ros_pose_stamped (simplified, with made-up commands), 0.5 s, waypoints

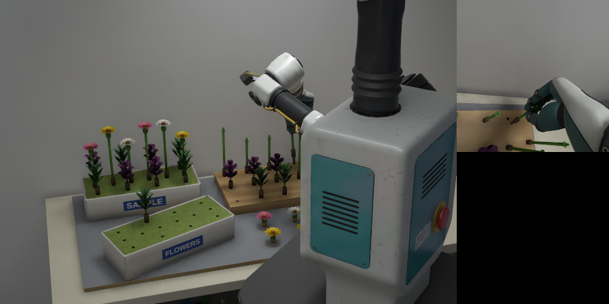R 513 -638 150, -5 -3 -100, 34 -94 1, 0, tips 14 41 124, 24 53 125, 6 49 125, -10 43 56, -22 42 51. Base. Camera -402 876 989, 53 -72 -46, -81 -58 -2
pose: {position: {x: 0.5126, y: -0.6377, z: 0.1498}, orientation: {x: 0.985, y: 0.171, z: -0.026, w: 0.012}}
gripper: {position: 0.0000}
thumb: {thumb_x: 0.0145, thumb_y: 0.0406, thumb_z: 0.1237}
index: {index_x: 0.0236, index_y: 0.0531, index_z: 0.1253}
middle: {middle_x: 0.0062, middle_y: 0.0485, middle_z: 0.1250}
ring: {ring_x: -0.0105, ring_y: 0.0427, ring_z: 0.0560}
little: {little_x: -0.0219, little_y: 0.0419, little_z: 0.0512}
base: {forward: 0.0000, left: 0.0000, turn_left: 0.000}

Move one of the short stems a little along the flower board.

pose: {position: {x: 0.5130, y: -0.6377, z: 0.1475}, orientation: {x: 0.985, y: 0.169, z: 0.014, w: 0.040}}
thumb: {thumb_x: 0.0155, thumb_y: 0.0446, thumb_z: 0.1227}
index: {index_x: 0.0226, index_y: 0.0511, index_z: 0.1243}
middle: {middle_x: 0.0054, middle_y: 0.0448, middle_z: 0.1232}
ring: {ring_x: -0.0105, ring_y: 0.0417, ring_z: 0.0580}
little: {little_x: -0.0209, little_y: 0.0409, little_z: 0.0532}
base: {forward: 0.0000, left: 0.0002, turn_left: 0.000}
